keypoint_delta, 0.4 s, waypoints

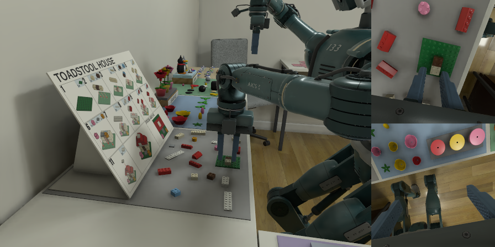R 266 105 1119, 0 100 0, 20 0 98, 110. L 113 332 662, 0 100 1, 98 0 -20, 24. Base. Camera 363, 0 35 94, 100 -1 0

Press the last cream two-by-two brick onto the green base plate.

R500500500 L439496457507501505496501496 B500500500
